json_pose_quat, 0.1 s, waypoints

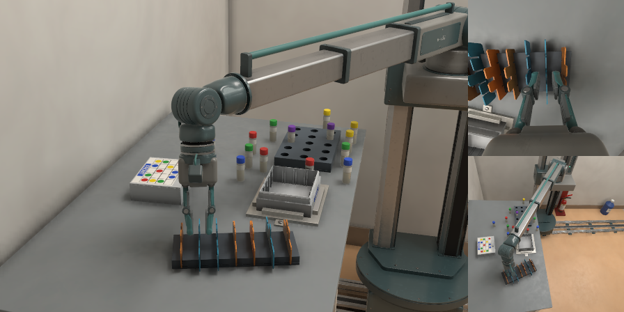R 976 -524 64, 24 7 -97, 30 -95 0, 22. Base. Camera 1866 -237 635, -88 -22 -41, -24 97 0
{"arm": {"position": [0.976, -0.524, 0.064], "rotation": [0.018, -0.980, -0.149, -0.127], "gripper": 0.022}, "base": [0.000, 0.000, 0.000]}

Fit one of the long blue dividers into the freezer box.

{"arm": {"rotation": [0.017, -0.981, -0.145, -0.127], "gripper": 0.000}}
